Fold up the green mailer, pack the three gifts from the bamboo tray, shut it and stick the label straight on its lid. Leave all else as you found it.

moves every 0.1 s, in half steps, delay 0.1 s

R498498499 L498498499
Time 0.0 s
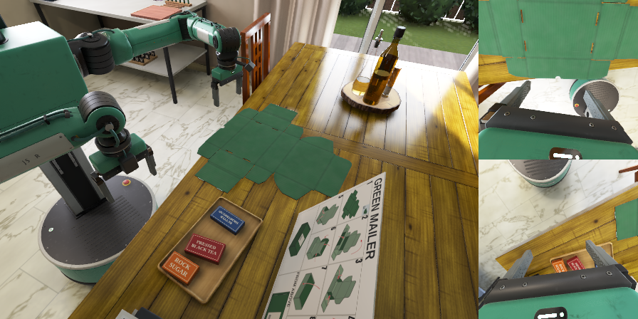C545 R435631354500600500568500574110e356589308 L491638468500600501433500426110e446597547

R498496499 L498494499
R496488501e502492501 L497486501e503490497
R496476501e502480501 L496476501e503478499
R496466501e502468501 L496468501e503468499
R498460499e503462503 L496460501e503462497
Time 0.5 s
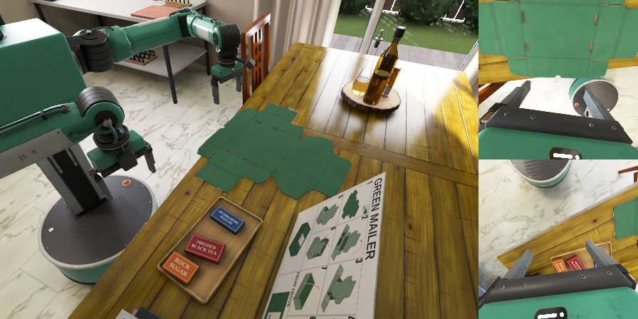C545 R435628354500600500568500574110e356587308 L491634468499600501433500426110e446595547

R498452499e503456503 L498450499e503458497
R497444501e503452503 L498442499e504458495
R496448501e503456503 L498448499e504460495
R496456499e503460503 L497456501e503460497
R498458499e504462501 L498458499e503460497
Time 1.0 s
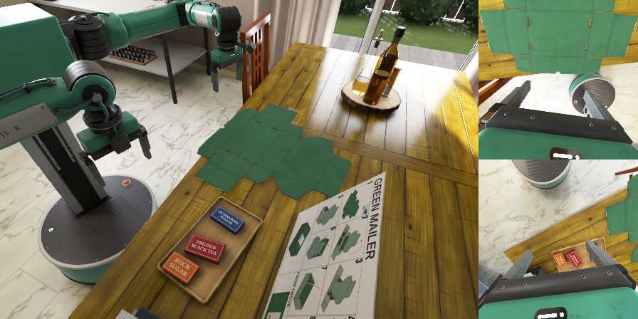C545 R435615355500600500568500574110e356575308 L491621468499600501433500426110e446584547

R498456499e503460503 L496454499e503458497
R497456501e503458503 L496454499e503458497
R496458499e502460501 L497458501e503458499
R496456499e502460501 L497456501e503458499
R498454499e503458503 L497454501e503458497
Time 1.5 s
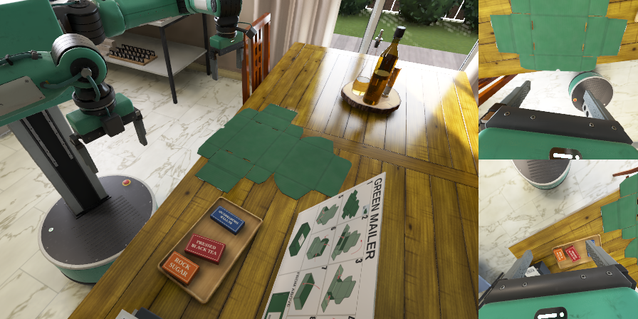C545 R435604354500600500568500574110e356564308 L491610468499600501433500426110e446572547

R497456501e503460503 L496456499e503460497
R496458501e503462503 L496458499e503460497
R496458501e502460501 L496456499e503460497
R498456499e503458503 L498454499e503460497
R498458499e503460503 L497456501e503460497
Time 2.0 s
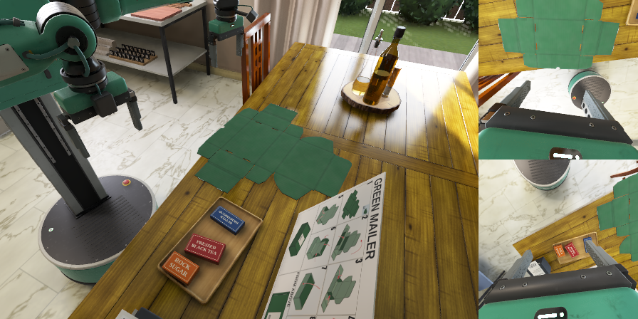C545 R435592355500600500568500574110e356552308 L491599468499600501433500426110e446561547

R496458501e503462503 L497456501e503460497
R496458501e502462501 L496458501e503460497
R496458499e504462501 L496460499e503460497
R498458499e503460503 L496458499e503460497
R497460501e503460503 L498458499e503460497
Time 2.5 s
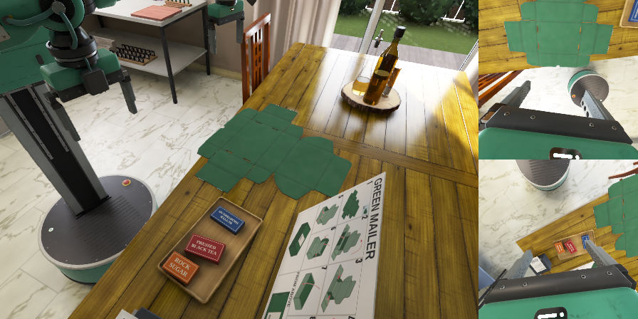C545 R435581354500600500568500574110e356541308 L491588468499600501433500426110e446550547

R496464501e502464501 L497464501e503460499
R496474501e502472501 L497474501e501466498
R496486499 L496484501e503482497
hold
hold
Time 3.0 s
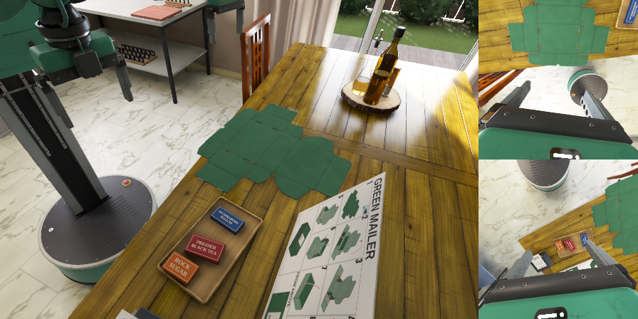C545 R435575354500600500568500574110e356533308 L491581468499600501433500426110e445541547

hold
hold
hold
B500502500
B502507500
B503514501
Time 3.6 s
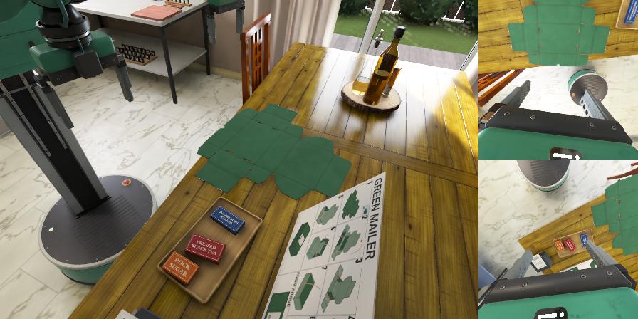C545 R436575355500600500568500574110e356533308 L491581468499600501433500426110e446541548

B505523502
B507530502
B509537502
B509543503
B510549503
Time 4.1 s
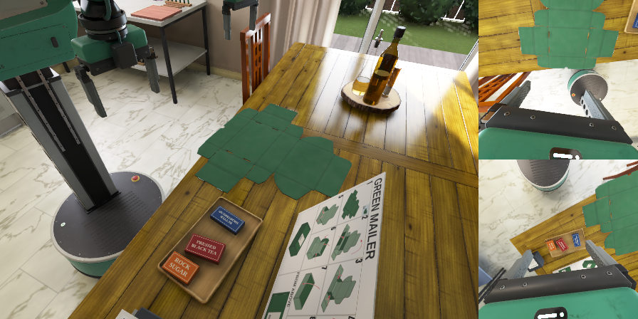C545 R449575365500600500567500574110e368533316 L504581478499600501434500425110e456541556

B512554503
B513558504
B513561504
B514564504
R496498501 B514566504
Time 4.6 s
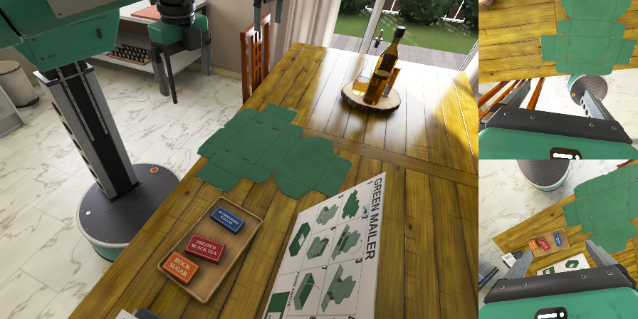C545 R476575385500600500566500575110e394533334 L529581499499600501435500424110e479541576

B514566505
B514565505
B514563504
B514561504
B513558504
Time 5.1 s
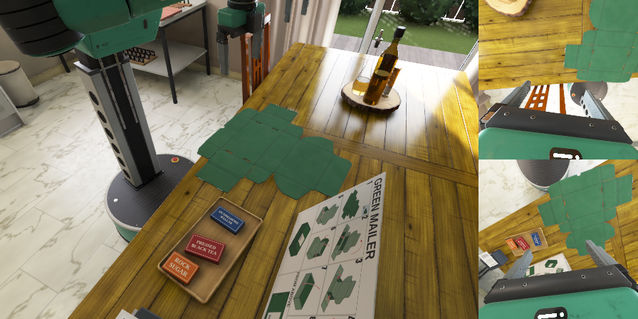C545 R506575409500600500565500576110e425533357 L557581524499600501436500423110e506541599

B512553503
B510548503
L494496498 B509543503
B508537503
B507529502
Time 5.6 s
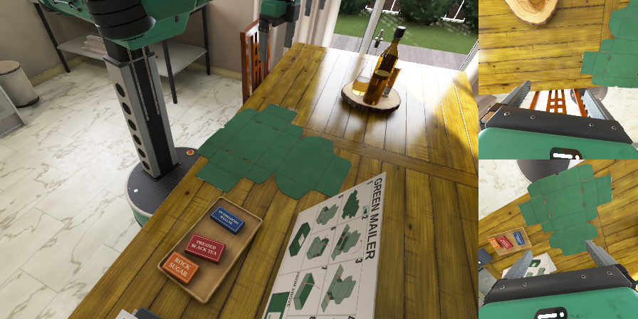C545 R528575427500600500564500577110e449533375 L578581543499600501437500422110e527541618

B505522501
B503514501
B501507500
hold
hold
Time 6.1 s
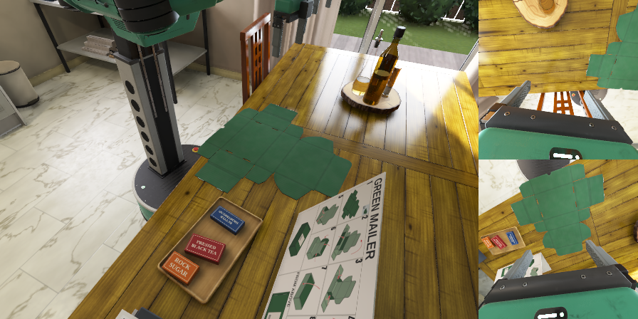C545 R535575433500600500564500577110e458533381 L585581549499600501437500422110e535541626

hold
hold
hold
hold
hold
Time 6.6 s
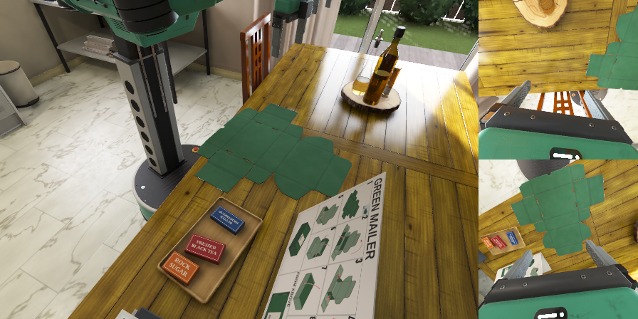C545 R535575433500600500564500577110e458533382 L585581549499600501437500422110e535541626

hold
hold
R494536481500484500470 L495530468500516500473
R492574463500466500460 L492564435500530500460
R491592454500460500460 L490580417500536500460
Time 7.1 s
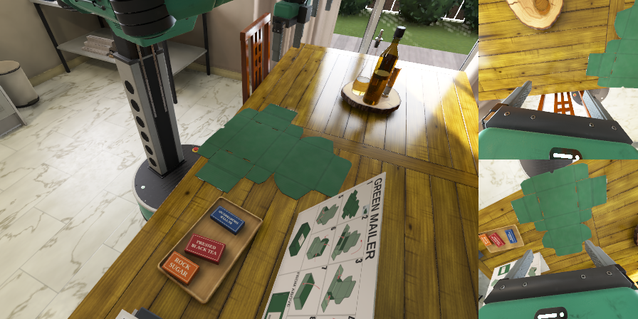C545 R534580430500600500557500582095e457535381 L584586544499600501431500427095e536541624

R489590454500460500460 L490576417500538500460
R488588457500460500460e475540480 L488576421499538497461
R490586458501460498460 L489576424499538497460e545528442
R490586458501460498474 L489576424498538499473e542530438
R489588455500458500500 L490574422498536499500e540530436
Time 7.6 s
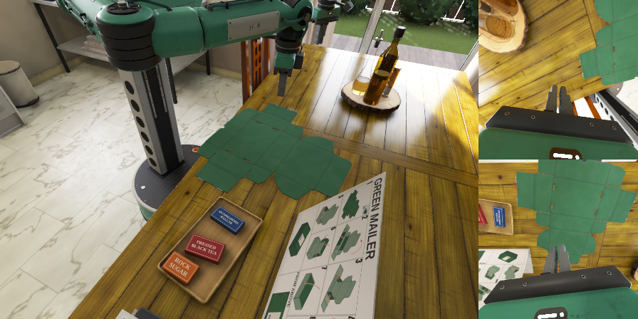C545 R533605418500600500523500597000e451547375 L582607523500600501410500456000e548549611

R489592454500458500500 L488578421500536500500e538542431
R491592454500458500500 L490574422500536500500e535544428
R491590454501458498500 L490574422498536499500e530540428
R489592455501458498500 L489576424499538497500
R489590455498458499500 L489574424499538497500
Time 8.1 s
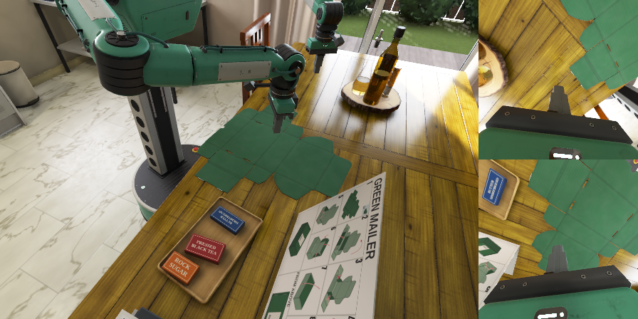C545 R530630406500600501483499599000e445558373 L580629502499600500401500489000e557559593

R489590455498458499500 L488576421498536499500
R491592454500458500500 L490576422498536499500
R491592454501458498500 L490576422500536500500
R491592454501458498500 L490574422500536500500
R490584458498460499500e505534517 L490576422499536497500
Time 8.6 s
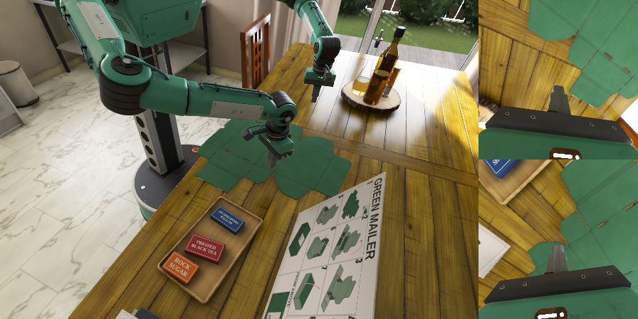C545 R528656393500600500447500585000e442570374 L578650481499600501403499523000e561571572

R492552476498474499500 L489576424499538497500
R496516492 L490570428498534499500
L492542457498520499500
L497512486499508497500
hold
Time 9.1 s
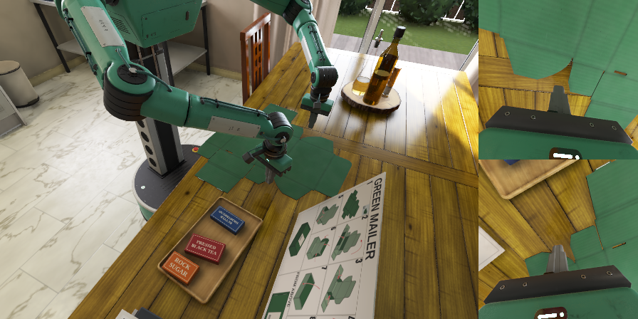C545 R527666388500600500434500575000e442575376 L576667464500600500412500548000e560581552

hold
hold
hold
R498496499
L497496501
hold
